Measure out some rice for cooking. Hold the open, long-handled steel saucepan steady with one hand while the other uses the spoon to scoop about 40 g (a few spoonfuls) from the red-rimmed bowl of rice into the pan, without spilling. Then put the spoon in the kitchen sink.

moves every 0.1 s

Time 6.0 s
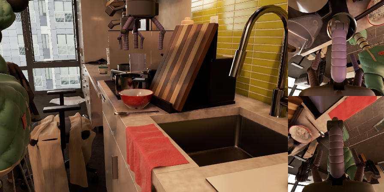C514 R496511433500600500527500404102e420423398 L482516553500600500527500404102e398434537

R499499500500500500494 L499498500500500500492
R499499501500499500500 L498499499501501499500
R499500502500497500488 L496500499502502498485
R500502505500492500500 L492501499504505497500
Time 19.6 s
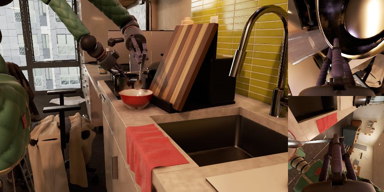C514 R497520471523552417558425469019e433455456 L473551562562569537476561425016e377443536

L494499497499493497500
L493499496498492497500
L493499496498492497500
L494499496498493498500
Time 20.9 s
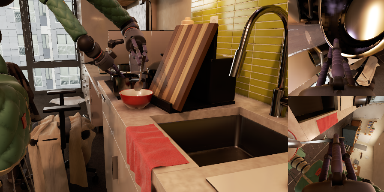C514 R497522471523551417558424469019e433456457 L470551560561569540487558420014e375443535

R499531502496500499500
R499537502499500499500
R499537500504500501500
R500534498511500503500
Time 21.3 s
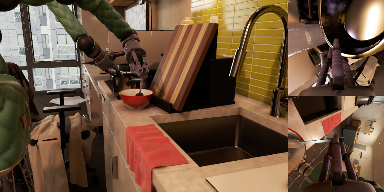C514 R497534472523551417558424469019e435463460 L470551560561569540487558419014e375443535

R500531496517500505500
R500528497522500506500
R499525498524500507500
R498523502525500507500
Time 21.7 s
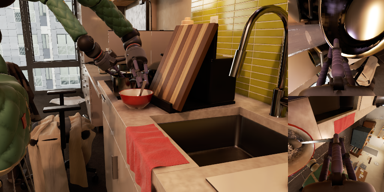C514 R497544471519570431562437454020e437460454 L470551560561568540487558420014e375443535

R497521505525500507500
R497517506526500507500
R498514505526500508500
R498511502526500508500
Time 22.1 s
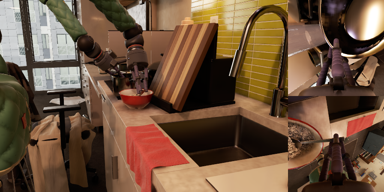C514 R496550473513587453567458439020e438454446 L470551560561568540487558420014e375443535

R499509500526500507500
R500507496525500507500
R500506494525500507500
R499505490525500508500
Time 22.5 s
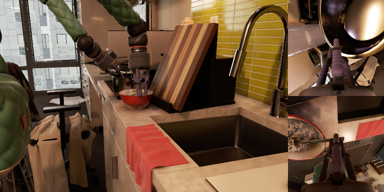C514 R496553473505598479569482430020e438449434 L470551560561569540487558420014e375443535

R497503488524500507500
R494495488521500506500
R492487490517500504500
R492481493512500503500
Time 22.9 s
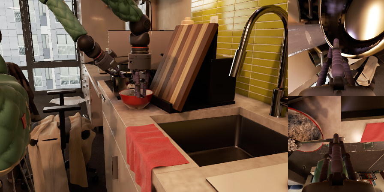C514 R495553470500600500570501428020e438444422 L470551560561568540487558420014e375443535

R493481496507500502500
R495486498
hold
hold
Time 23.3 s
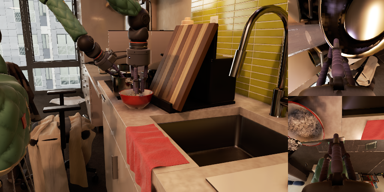C514 R493548469498600506570506429020e436441419 L470551560561568540488558420014e375443535

hold
hold
hold
hold
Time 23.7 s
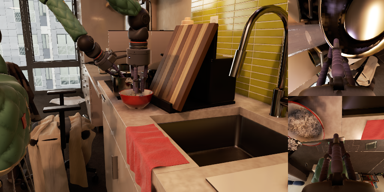C514 R493548469498600506570506429019e436441419 L470551560561568540487558420014e375443535

hold
R500499500
hold
R499498500
hold
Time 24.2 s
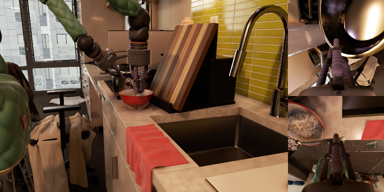C514 R493548469498600506570506429019e436441419 L470551560561568540487558420014e375443535

hold
hold
R498496505
R495492513
R491487527
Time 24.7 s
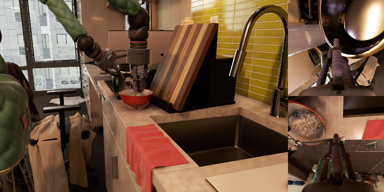C514 R493547471498600506570506429019e435441420 L470551560561568540487558420014e375443535

R487483540499500500500
R485481552498500500500
R485481559496500499500
R487480560491499497500
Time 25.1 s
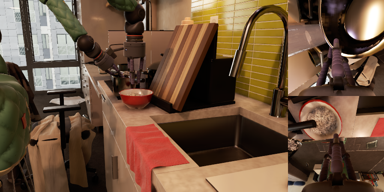C514 R489542486498600504570504428019e434441429 L470551560561568540488558420014e375443535

R491478557487499495500
R494477551483498493500
R496477543480497492500
R497478534479495489500
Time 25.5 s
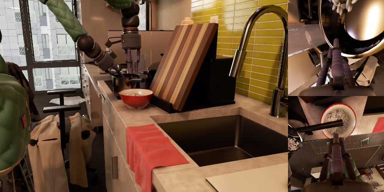C514 R487535504504599486571487431020e431446448 L470551560561569540488558419014e375443535

R498479526479495488500 L500499499
R498480520480494486500
R498480517480494486500
R498481516480493486500
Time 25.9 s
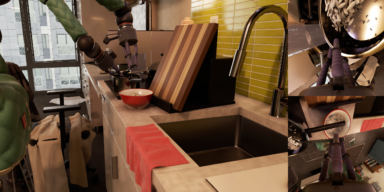C514 R487529512519591464572462441020e427452463 L470551560561568540488558420014e375443535

R498481516480493486500
R498481517480493485500
R498481517480493485500
R498480517480493485500
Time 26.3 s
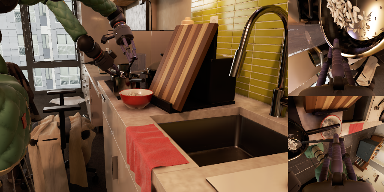C514 R486523518536577447568439458020e421460475 L470551560561568540488558419014e375443535

R498480516480493486500
R498481515480494486500
R498482514482494487500
R497486511485495490500
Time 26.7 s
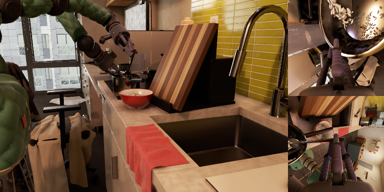C514 R486517523550557435560423478020e416471485 L470551560561568540488558419014e375443535

R498490507490497493500
R499494502
R500496497499500499500
R500498492504503503500
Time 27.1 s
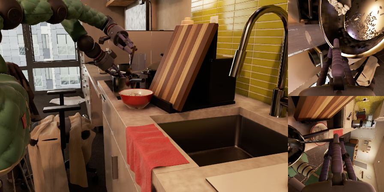C514 R486515526555548432555418487019e414477488 L470551560561568540488558419014e375443535

R501500486508506507500
R502500480512510511500
R502500473513512513500
R500499465513514515500
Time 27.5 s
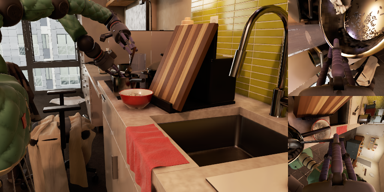C514 R486516522546558433560424476019e418472484 L470551560561568540488558420014e375443535

R499499458511514515500
R500500449509513512500
R501502441506511509500
R503504434504509505500
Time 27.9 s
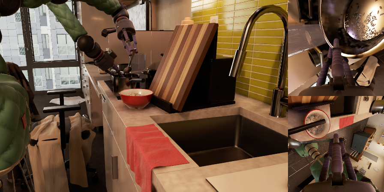C514 R487516506525572435566438457019e425459472 L470551560561568540487558420014e375443535

R505505430501507503500
R508506429495505500500
R510507432489504498500
R511510442484505497500
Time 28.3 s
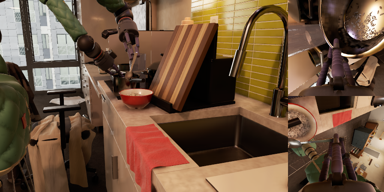C514 R489519483520570432563438454019e429449457 L470551560561568540488558420014e375443535

R512512453481506497500
R510517469480508500500
R507521484482510502500
R503527495486510503500
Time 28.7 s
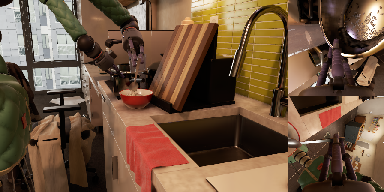C514 R493524471514554417560429463019e434458457 L470551560561568540488558420014e375443535

R499532500491509504500
R498534500500506504500
R497534499508504505500
R498530497516503506500
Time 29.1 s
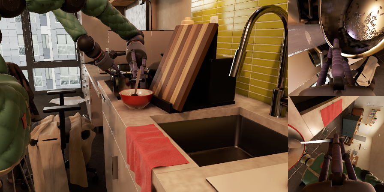C514 R493535472504551414560430461019e438470461 L470551560561568540487558419014e375443535

R499527496520502507500
R499524498523501507500
R499522500525500507500
R500519502525499506500
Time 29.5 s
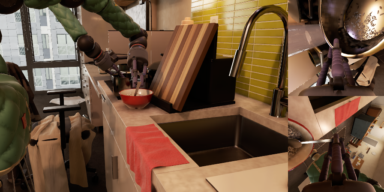C514 R493544471498570429564446445019e440465455 L470551560561568540488558420014e375443535

R501517504526498504500
R503514504525496501500
R504511505526496498500
R505509503525495496500e498471468
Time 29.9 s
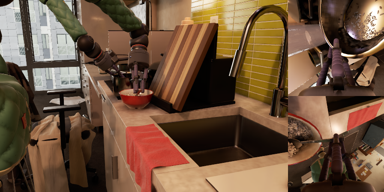C514 R494550473499587450567464435020e440457446 L470551560561568540488558419014e375443535

R506507501525496496500e499472466
R507506498525497497500
R506506495525498499500
R503505491525499502500
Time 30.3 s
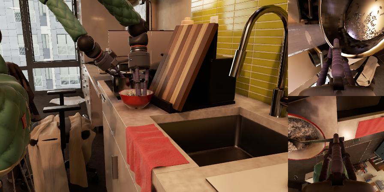C514 R496553473504597476569480430020e439449434 L470551560561568540488558419014e375443535

R500503489524499504500
R496495489521500505500
R493487491517500504500
R492482494512500503500
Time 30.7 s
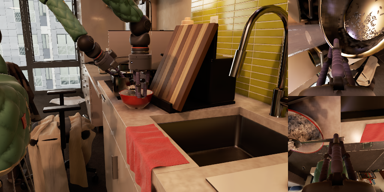C514 R495552470499600500570501428020e438444423 L470551560561568540488558420014e375443535

R492482497507500502500
R495487499
R497492499
hold
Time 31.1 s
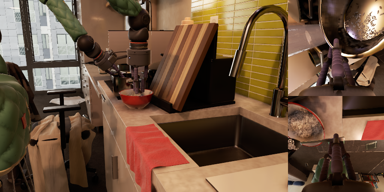C514 R493548469498600506569506428020e436440419 L470551560561568540488558420014e375443535

hold
R499498499
hold
hold
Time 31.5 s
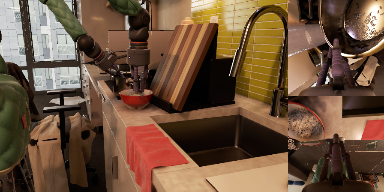C514 R493548469498600506570506428019e436440419 L470551560561568540488558420014e375443535

R497495505
R495492513
R491487528
R487483541499500500500
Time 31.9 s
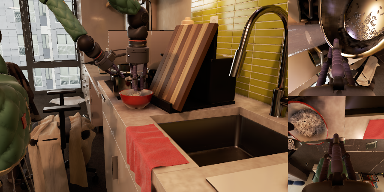C514 R492546473498600506570506428019e436440421 L470551560561568540488558420014e375443535

R485481553498500499500
R485480559496500499500
R487480559491499497500
R491478557487498496500
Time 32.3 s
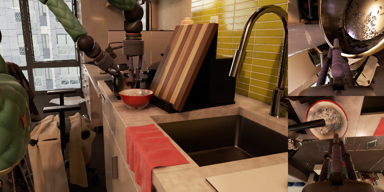C514 R488540491499600501570502428019e434441434 L470551560561568540488558420014e375443535

R494477550482498493500
R496477543480497491500
R497478534479496489500
R498479526479495488500
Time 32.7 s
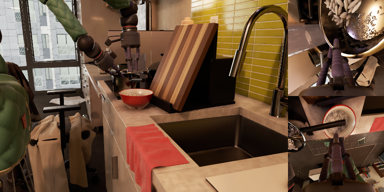C514 R487533506507598480571481433020e431447452 L470551560561568540488558419014e375443535

R498480520480494487500
R498481517480493486500
R498481516480493485500
R498481516480493485500
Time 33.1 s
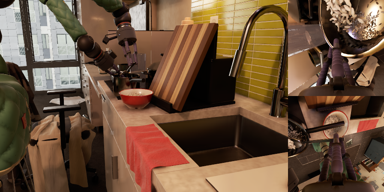C514 R487528512521590462571459443020e426453466 L470551560561568540488558419014e375443535

R498481517480493485500
R498480517480493486500
R498481516480493486500
R498480516480493486500
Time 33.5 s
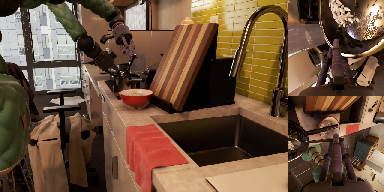C514 R486522519540572443566435463019e420462478 L470551560561568540488558419014e375443535

R498481515480494486500
R498482514482494487500
R497486511486495489500
R498490507490497493500
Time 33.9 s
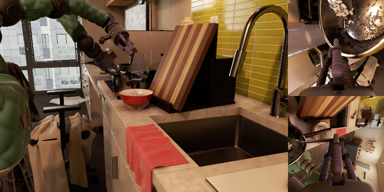C514 R486516524553553434558420483019e415473486 L470551560561568540488558419014e375443535

hold
R500497497499501500500
R501498492504503503500
R502499486508506507500
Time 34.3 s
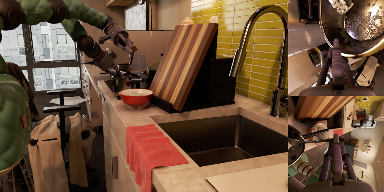C514 R486515525554549432556418485019e415476488 L470551560561568540488558419014e375443535

R501500479512510511500
R501500473513512513500
R500499465513514515500
R499499458511514515500
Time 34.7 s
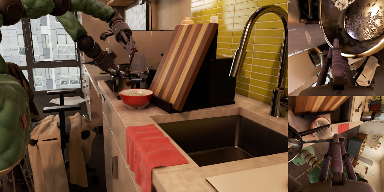C514 R487516518539564434563429468019e420469482 L470551560561568540488558419014e375443535

R500500449509513512500
R501502441506511509500
R504504434504509505500
R506506430501507502500
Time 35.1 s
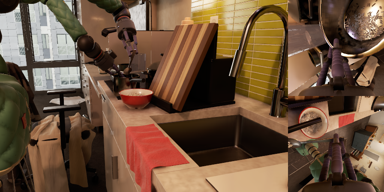C514 R487517500523573435565440455019e426455467 L470551560561568540488558420014e375443535

R510506430495505499500
R514507434490503497500
R519509444485501494500
R524512457483498491500
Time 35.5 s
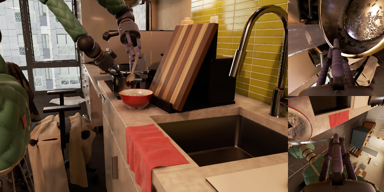C514 R491519479521567429562434457019e430449455 L470551560561568540488558420014e375443535

R525517474484494489500
R524522488486490488500
R518528498490489490500
R512532503495490492500
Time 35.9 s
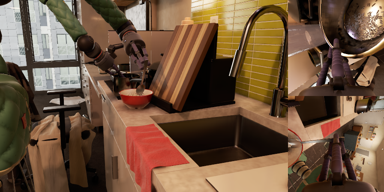C514 R499526472534551421556422473019e433455456 L470551560561568540488558419014e375443535

R506534504502493495500
R503534502510495499500
R502531499516497502500
R501527498521498505500
